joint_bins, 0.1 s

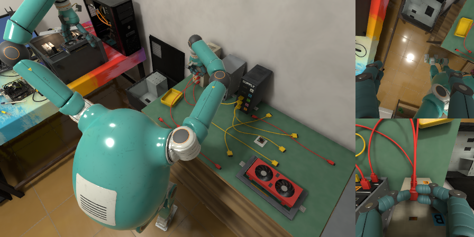R joints 123 38 -79 58 91 -90 -26, 661 -77 903, 13 -4 -99, 29 96 0, 9, tips 0 -16 129, 12 10 129, -12 11 131. L joints 47 146 5 83 -35 115 -77, 327 390 1221, 0 0 -100, 0 -100 0, 126, tips 0 75 145, 12 -74 147, -12 -74 147. Torso joints 362. Base. Camera -271 -395 1722, 55 28 -79, 40 -91 -4

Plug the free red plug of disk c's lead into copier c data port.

128 126 128 123 128 128 125 0 128 129 127 128 129 128 128 127 127 128 128 128 128 128 128 128 255 128 128 128 128 128 128 128 128 128 128 128 128 128
